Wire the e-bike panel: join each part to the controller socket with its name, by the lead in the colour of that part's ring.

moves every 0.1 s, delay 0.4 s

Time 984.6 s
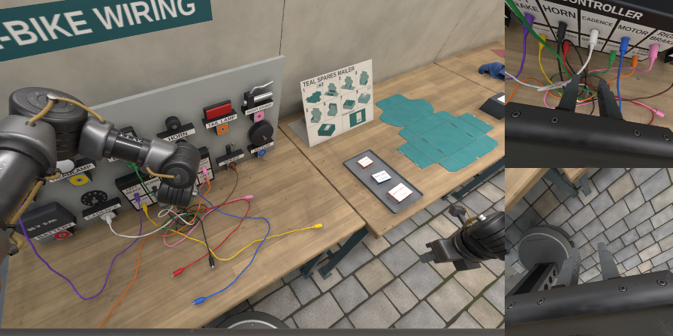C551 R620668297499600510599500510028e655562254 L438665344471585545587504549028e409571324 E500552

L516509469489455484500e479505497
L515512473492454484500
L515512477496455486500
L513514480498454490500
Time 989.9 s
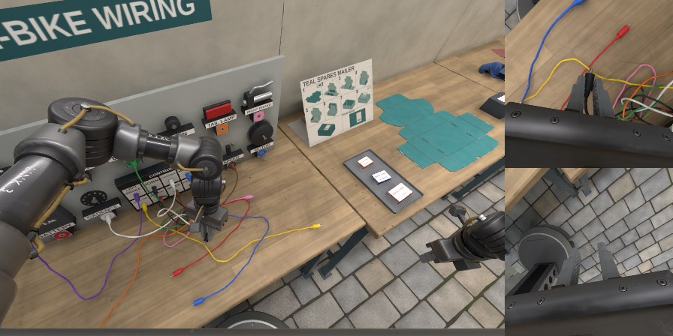C551 R620668297499600510599500510028e655562254 L463675317489596476412501547014e421575326 E500552

L493470529501544507500
L491472530502543510500
L487474532504542513500
L485475534506542515500
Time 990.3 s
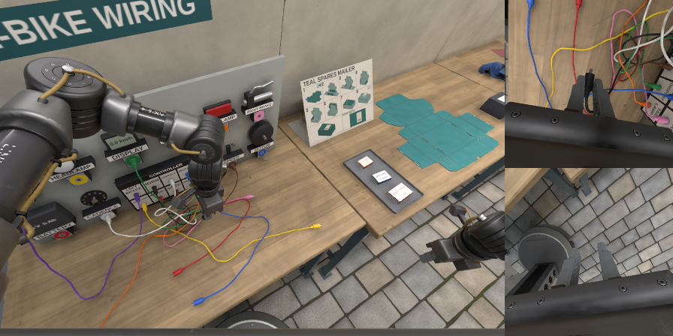C551 R620668297499600510599500510028e655562254 L463660328485599493455499589014e423559328 E500552

L482478537510541517500e517476497
L480480539513540517500e510479497
L479483540515538514500e494488498
L477486541514535511500
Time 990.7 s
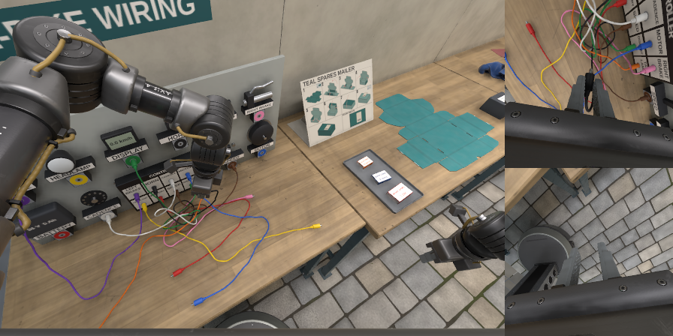C551 R620668297499600510599500510028e655562254 L459649340473596509514495599014e430546328 E500552

L478492538512528507500e466501499
L481495534509522504500e456507498
L486498525505513502500e461512498
L490499517502506500500e472511498
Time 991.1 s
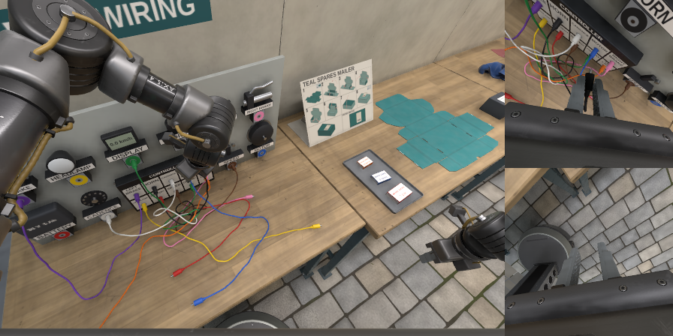C551 R620668297499600510599500510028e655562254 L451641356466585541566490574014e433538327 E500552

L496500508
hold
L501499500
hold
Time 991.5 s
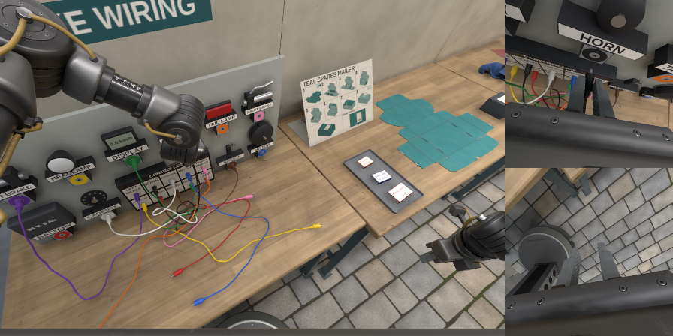C551 R620668297499600510599500510028e656562254 L444638369476576561586488549014e419540326 E500552

hold
hold
L499500502e497503500
L498500505e494507500
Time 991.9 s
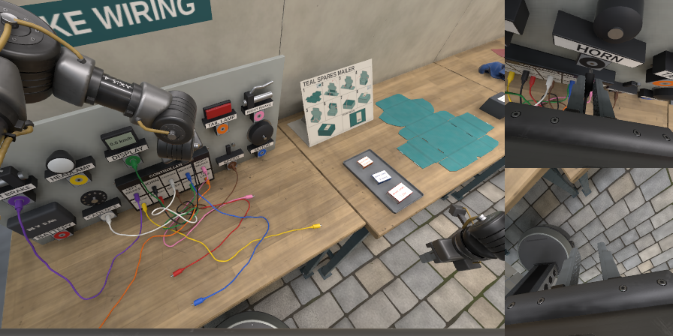C551 R620668297499600510599500510028e655562254 L443638372478576561587487547014e415541326 E500552

L497500507e492509500
L495500507e492508500
L495500508e492505499
L495499509e493503499
